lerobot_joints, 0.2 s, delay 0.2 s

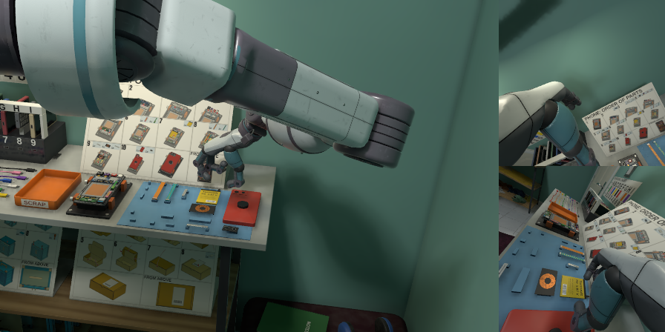R joints 56 57 -64 87 95 -48 -49, 664 -315 48, 1 -1 -100, 46 89 0, 32, tips 23 22 136, 24 95 138, 9 54 93. L joints 88 23 -55 101 47 -105 58, 726 -4 508, 0 0 -100, -100 0 0, 119, tips 22 14 152, 30 -130 154, 6 -130 154. Torso joints 552. Camera -634 -375 707, 91 -1 -42, 2 -100 7
{"right_j1.pos": 56.2, "right_j2.pos": 56.7, "right_j3.pos": -64.4, "right_j4.pos": 87.1, "right_j5.pos": 94.6, "right_j6.pos": -47.7, "right_j7.pos": -48.8, "right_grip.pos": 27, "right_thumb_x.pos": 23.4, "right_thumb_y.pos": 21.7, "right_thumb_z.pos": 136.3, "right_index_x.pos": 23.7, "right_index_y.pos": 94.5, "right_index_z.pos": 138.3, "right_middle_x.pos": 8.7, "right_middle_y.pos": 54.0, "right_middle_z.pos": 92.5, "left_j1.pos": 88.5, "left_j2.pos": 22.9, "left_j3.pos": -55.3, "left_j4.pos": 101.0, "left_j5.pos": 47.2, "left_j6.pos": -105.0, "left_j7.pos": 58.0, "left_grip.pos": 100, "left_thumb_x.pos": 21.5, "left_thumb_y.pos": 13.5, "left_thumb_z.pos": 151.9, "left_index_x.pos": 29.9, "left_index_y.pos": -129.7, "left_index_z.pos": 153.6, "left_middle_x.pos": 5.8, "left_middle_y.pos": -130.2, "left_middle_z.pos": 154.5, "t1.pos": 552.2}

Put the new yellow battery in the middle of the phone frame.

{"right_j1.pos": 57.7, "right_j2.pos": 49.6, "right_j3.pos": -63.7, "right_j4.pos": 77.5, "right_j5.pos": 100.6, "right_j6.pos": -58.1, "right_j7.pos": -68.4, "right_grip.pos": 27, "right_thumb_x.pos": 23.3, "right_thumb_y.pos": 21.5, "right_thumb_z.pos": 136.4, "right_index_x.pos": 23.7, "right_index_y.pos": 94.7, "right_index_z.pos": 138.4, "right_middle_x.pos": 8.7, "right_middle_y.pos": 54.0, "right_middle_z.pos": 92.6, "left_j1.pos": 88.5, "left_j2.pos": 22.9, "left_j3.pos": -55.3, "left_j4.pos": 101.1, "left_j5.pos": 47.2, "left_j6.pos": -105.1, "left_j7.pos": 58.1, "left_grip.pos": 100, "left_thumb_x.pos": 21.5, "left_thumb_y.pos": 13.5, "left_thumb_z.pos": 151.9, "left_index_x.pos": 29.9, "left_index_y.pos": -129.7, "left_index_z.pos": 153.6, "left_middle_x.pos": 5.8, "left_middle_y.pos": -130.2, "left_middle_z.pos": 154.5, "t1.pos": 552.2}
